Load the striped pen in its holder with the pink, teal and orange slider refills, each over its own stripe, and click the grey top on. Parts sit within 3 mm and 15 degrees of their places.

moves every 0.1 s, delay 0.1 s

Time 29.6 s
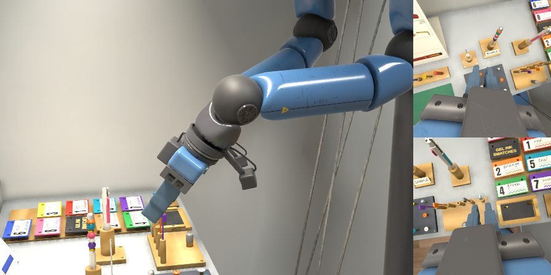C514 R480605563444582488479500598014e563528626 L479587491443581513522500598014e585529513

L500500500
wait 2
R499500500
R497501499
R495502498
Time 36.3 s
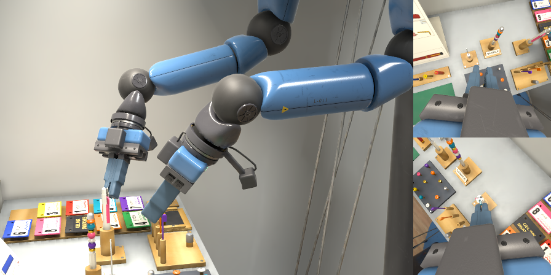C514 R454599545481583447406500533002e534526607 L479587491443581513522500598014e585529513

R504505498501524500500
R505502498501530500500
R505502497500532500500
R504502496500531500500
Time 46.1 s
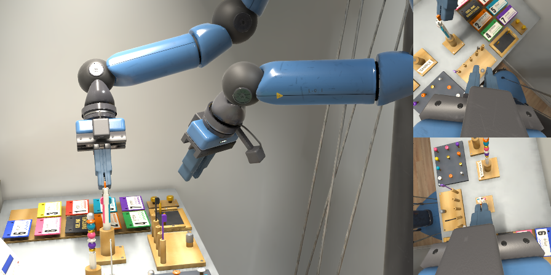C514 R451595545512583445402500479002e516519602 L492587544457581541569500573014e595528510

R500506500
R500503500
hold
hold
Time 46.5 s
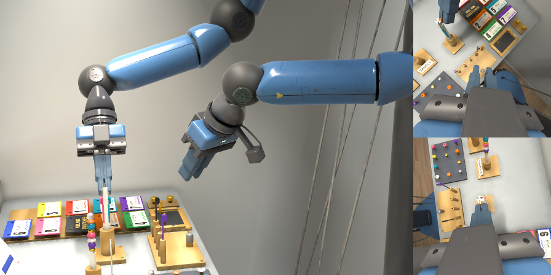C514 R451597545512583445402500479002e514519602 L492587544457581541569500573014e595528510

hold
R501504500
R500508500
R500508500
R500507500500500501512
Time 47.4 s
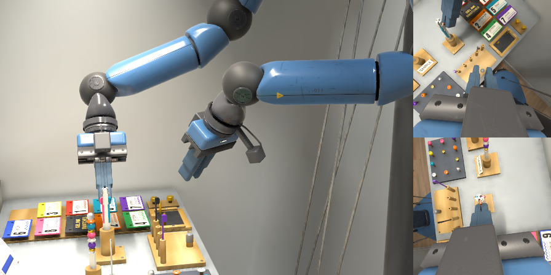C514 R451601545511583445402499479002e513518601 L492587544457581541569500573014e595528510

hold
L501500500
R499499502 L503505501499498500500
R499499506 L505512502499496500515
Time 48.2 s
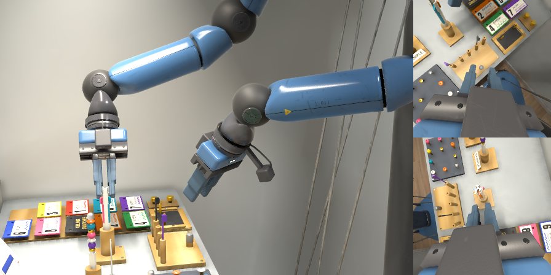C514 R451600551508583445401500486014e515519604 L495600546455582535561500579029e596527508

R507487542499531501500 L504540501
R509484548498537501500 L502534500500499500500
R509483550498540500500 L501523500
R508483549499540500500 L501513500
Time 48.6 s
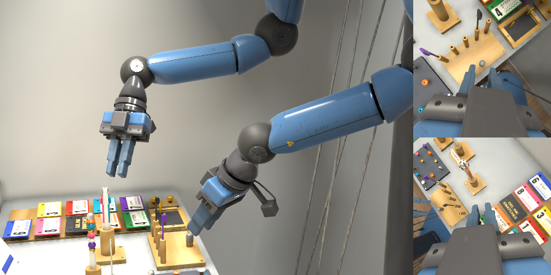C514 R454594570480582446406500534014e539527613 L496616546453582534558500581029e591528509

R506485542499536501500 L500505500
R504488535499530501500 L499501499
R502492524500521501500
R501495514500512500500 L500500500
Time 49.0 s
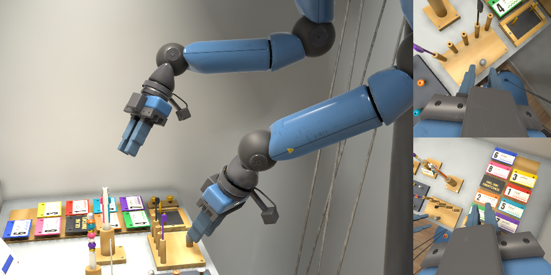C514 R457588588456581461434500575014e560528616 L496619546453582534558500581029e589528510

R501498506500505500500
hold
hold
R500500500
L500500500
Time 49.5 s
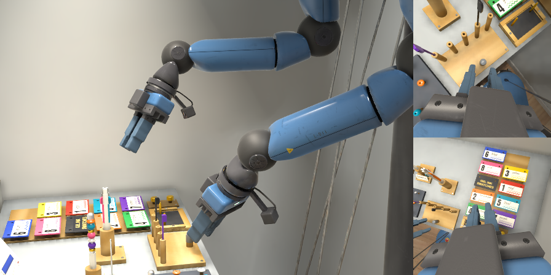C514 R457587590453581464439500580014e563528617 L496619546453582533558500581029e589528509

L499502501
L497505502
L495508504
L494510505
L495509504
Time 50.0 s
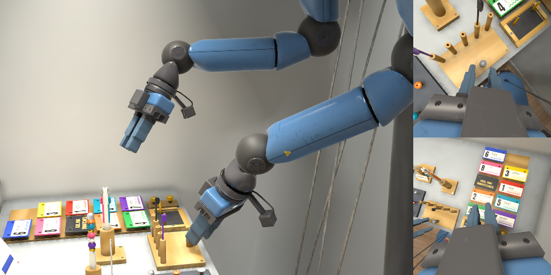C514 R457587590453581464439500580014e563528617 L495620547453582533558500581029e586528510

L497506502
L498502501
hold
hold
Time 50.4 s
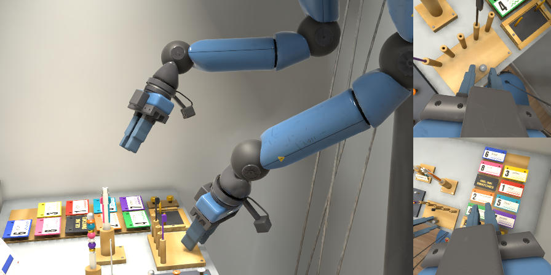C514 R457587590453581464439500579014e563528617 L493624548453582533558500581029e583529511

L500500500500500500471
hold
hold
hold
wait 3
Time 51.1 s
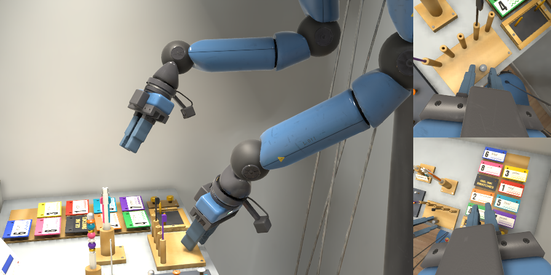C514 R457587590453581464439500579014e563528617 L493624548453582533558500581029e583529511

hold
hold
hold
L500499500
L501495500
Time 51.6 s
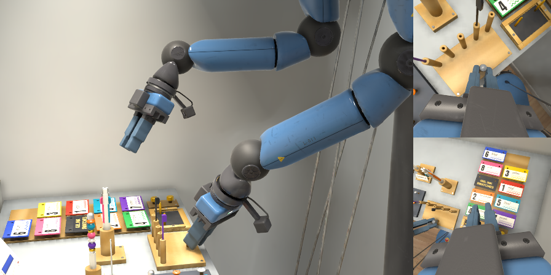C514 R457587590453581464439500579014e563528617 L493624548453582533558500581014e583529511

L501489500
L500480500
L499471500
L500464500
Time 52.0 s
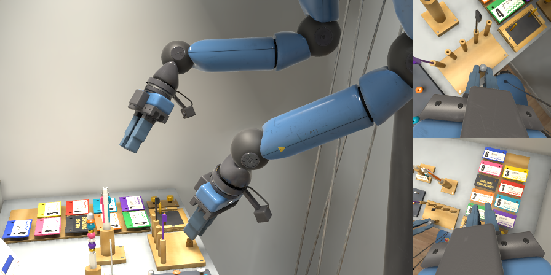C514 R457587590453581464439500579014e563528617 L493617548453582533558500581014e586528510

L498460500
L491459498501501501500
L482460496502503502500
L472467494503504504500
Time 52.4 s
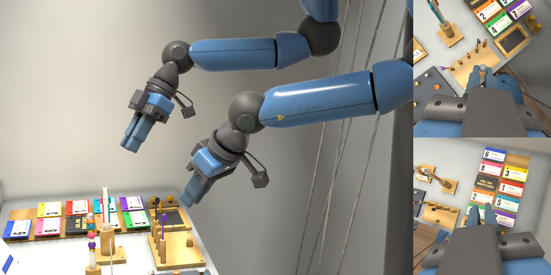C514 R457587590453581464439500579014e563528617 L491600548453581535559500581014e592528509

L464475493504504505500
L459485492504505505500
L457493490504505505500
L457498490505505506500
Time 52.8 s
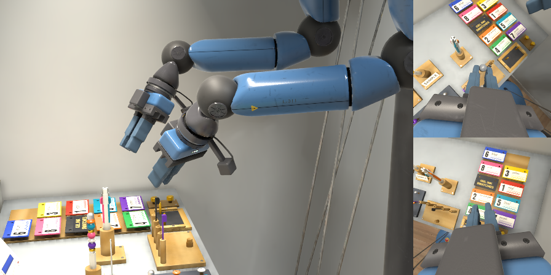C514 R457587590453581464439500579014e563528617 L474590544450575543565500576014e583529511

L459500490505505506500
L465500491504504504500
L472500494502503503500
L482502496501502502500
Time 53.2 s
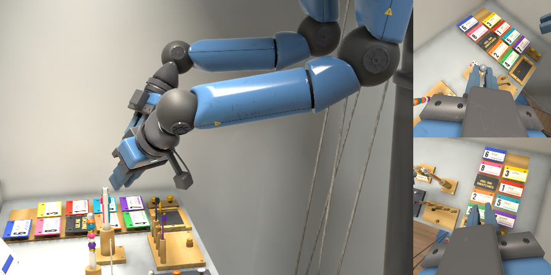C514 R457587590453581464439500579014e563528617 L457590540448568552570499571014e566527511

L491504498501501501500
L497504499
L500503500
hold
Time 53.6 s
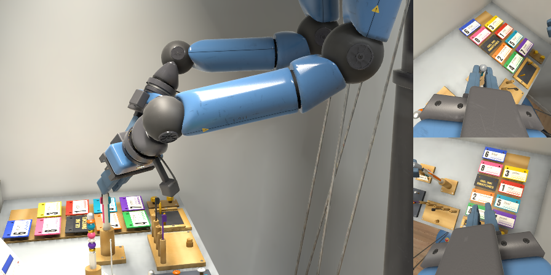C514 R457587590453581464439500579014e563528617 L454592539448567553571500570014e560526511

L500500500
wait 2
L500501500
L500503500
L500503500
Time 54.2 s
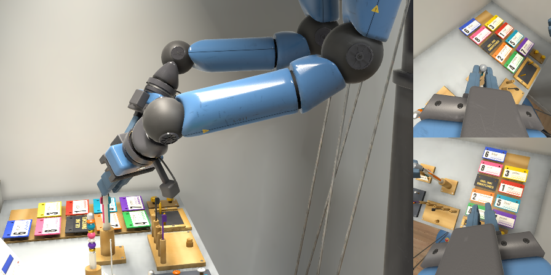C514 R457587590453581464439500579014e563528617 L454593539448567553571500570014e559526511

L500502500
L499502501
L499501502498501499500
L500500501495501495500
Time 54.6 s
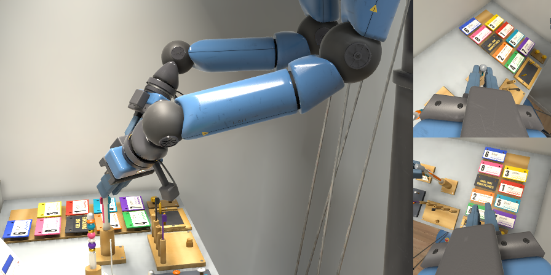C514 R457587590453581464439500579014e563528617 L453594540448567553571500570014e559526511

L500500500492500492500
L501502500490500490500
L501502499491500491500
L500501499494500495500
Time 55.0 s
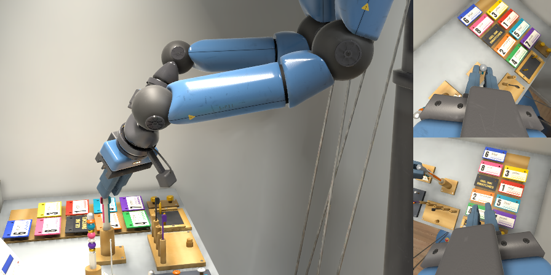C514 R457587590453581464439500579014e563528617 L453594540457579544572500570014e556525512

hold
hold
hold
L500501500
L501504500
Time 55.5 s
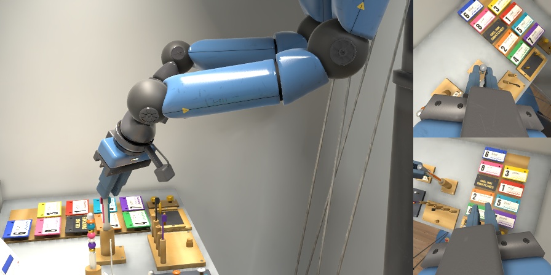C514 R457587590453581464439500579014e563528617 L453595540460582541572500570014e554525513

L501507499
L502510499
L504513499
L505515499
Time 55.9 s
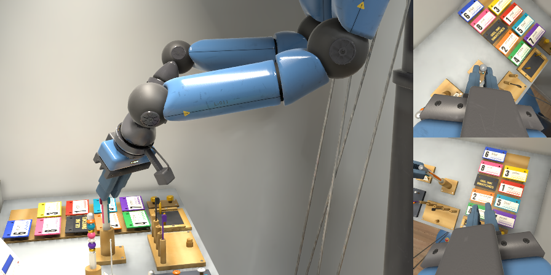C514 R457587590453581464439500579014e563528617 L453595539458581542572501570014e554524512

hold
hold
L503515500498500496500
hold
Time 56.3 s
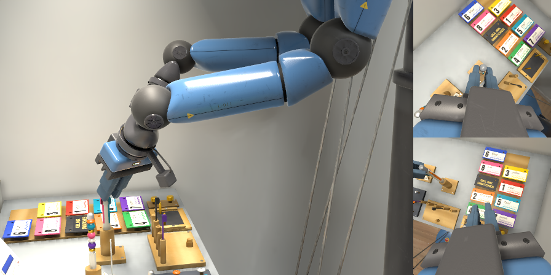C514 R458587590453581464439500579014e563528617 L453596539457580542571501570014e554524512

hold
L505518500
L505520499
L506522499
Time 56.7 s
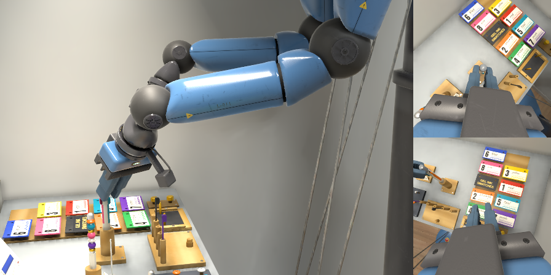C514 R457587590453581464439500579014e563528617 L453596539457580542571501570014e554524512

L507524499
L507524499
L506524499
hold
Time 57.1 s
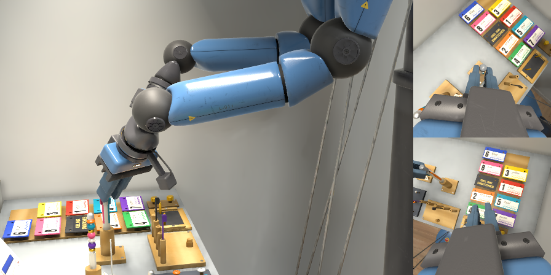C514 R458587590453581464439500579014e563528617 L453596539456579543571501570014e554524512

hold
L505518500
L504513500
L502507501497495495500
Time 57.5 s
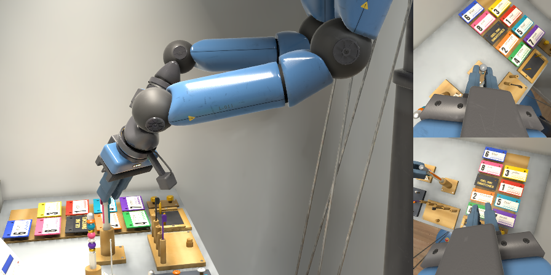C514 R458587590453581464439500579014e563528617 L453596539457579543571501570014e554525512

L502503501498489496500
L502502502498479497500
L503503502499471498500
L504503502499468499500
